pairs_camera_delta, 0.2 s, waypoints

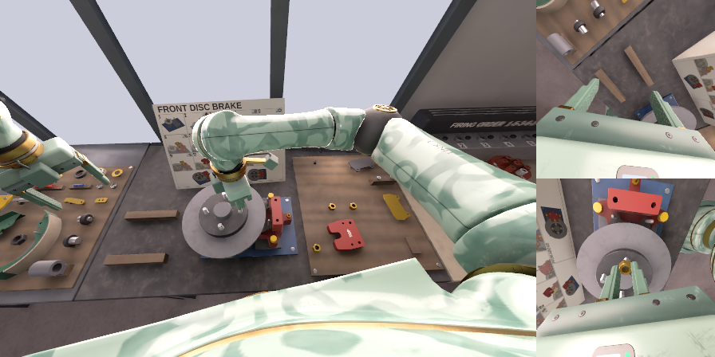R -76 55 465, 1 60 80, 38 74 -55, 20. L -437 30 416, 0 59 81, 72 -56 41, 89. Base. Head -12 54. Camera 575, 0 -59 -81

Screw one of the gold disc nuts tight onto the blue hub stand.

R: position x=+1 y=+1 z=+3 rotation rx=+0.4 ry=-0.3 rz=+0.1 grip=-20 | L: position x=+0 y=+0 z=+0
